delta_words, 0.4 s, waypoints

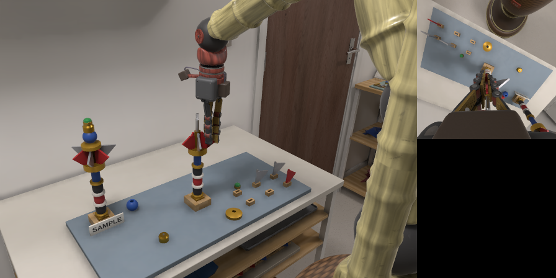R 9 438 894, -1 100 1, -41 0 -91, 4. Base. Camera 1471, 0 44 90, 100 -1 0

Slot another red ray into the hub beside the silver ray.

R near 1 open 15 B500500500
